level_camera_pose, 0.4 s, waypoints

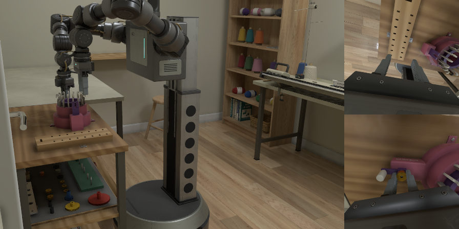R -531 451 1727, 0 100 0, 69 0 -73, 24. L -353 319 1386, 0 100 0, -45 0 90, 55. Base. Camera 531, 0 29 96, 100 -2 0
R367613682500600500569500427024 L412580597500600500455500590055 B500500500

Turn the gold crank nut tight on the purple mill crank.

R367613682500600500567500425034
